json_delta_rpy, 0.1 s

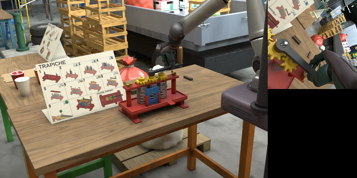R 522 143 205, 2 -30 -95, 100 1 1, 16, tips 15 31 124, 24 62 126, 6 62 125, -10 43 56, -22 42 51. Base. Camera -736 1049 707, 81 -44 -37, -49 -87 -5

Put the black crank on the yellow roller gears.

{"arm": {"position": {"x": 0.0, "y": 0.0, "z": -2.6}, "rotation": {"roll": -0.3, "pitch": -0.1, "yaw": -0.2}, "grip": 0.02}}
